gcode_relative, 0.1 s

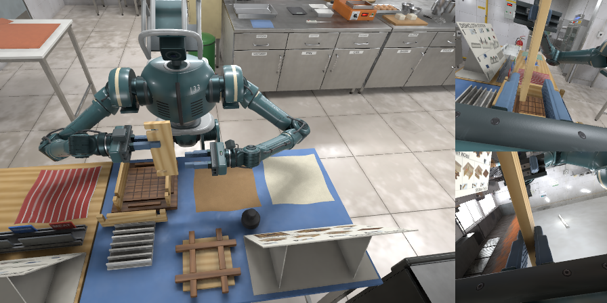R 391 -62 339, 0 100 -1, -100 0 0, 12. L 387 25 246, -1 -100 0, -100 1 0, 36. Base. Camera 940 58 862, -68 12 -72, 13 99 4

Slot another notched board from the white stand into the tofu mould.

T1 G91 G1 X0.0 Y0.0 Z0.0 A0.0 B0.0 C0.0 S0.0
T2 G91 G1 X0.6 Y-6.7 Z-1.0
